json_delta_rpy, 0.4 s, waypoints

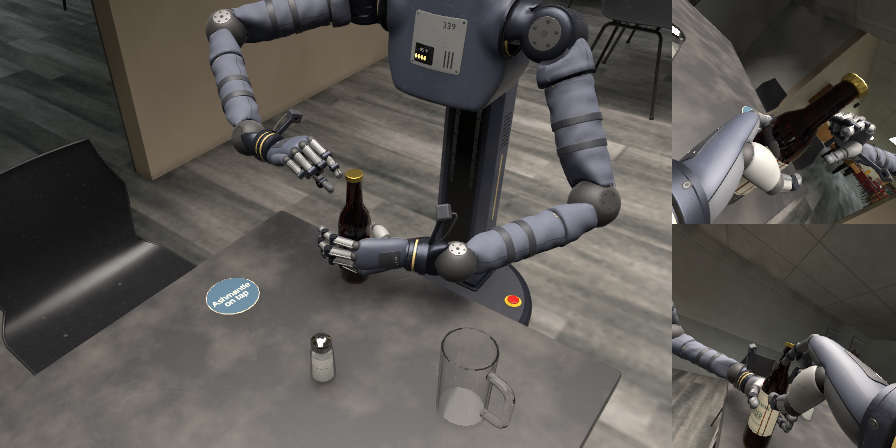R 489 10 168, -4 84 -53, 24 53 81, 32, tips 15 14 124, 15 79 126, 6 44 75, -10 40 66, -22 39 60. L 519 54 96, -21 -98 0, -98 21 -6, 64, tips 15 -8 124, 21 -87 125, 4 -87 125, -13 -87 122, -27 -90 109. Camera 1231 648 787, -61 -52 -59, -63 77 -3

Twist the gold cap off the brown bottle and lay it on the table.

{"right": {"position": {"x": 6.9, "y": 1.5, "z": -16.0}, "rotation": {"roll": 1.3, "pitch": 17.8, "yaw": -2.6}, "grip": 0.61, "thumb": {"thumb_x": 0.0, "thumb_y": -19.9, "thumb_z": 0.0}, "index": {"index_x": 0.0, "index_y": 20.1, "index_z": -0.2}, "middle": {"middle_x": 0.0, "middle_y": 0.0, "middle_z": -0.1}, "ring": {"ring_x": 0.0, "ring_y": 0.0, "ring_z": -0.1}, "little": {"little_x": 0.2, "little_y": 0.0, "little_z": 0.1}}, "left": {"position": {"x": -0.4, "y": -0.3, "z": 0.3}, "grip": 0.81, "thumb": {"thumb_x": 0.0, "thumb_y": 7.2, "thumb_z": 0.0}, "index": {"index_x": 0.0, "index_y": -6.9, "index_z": 0.0}, "middle": {"middle_x": 0.0, "middle_y": -6.0, "middle_z": 0.0}, "ring": {"ring_x": 0.0, "ring_y": -7.3, "ring_z": 0.0}, "little": {"little_x": -0.1, "little_y": -7.7, "little_z": -3.6}}}
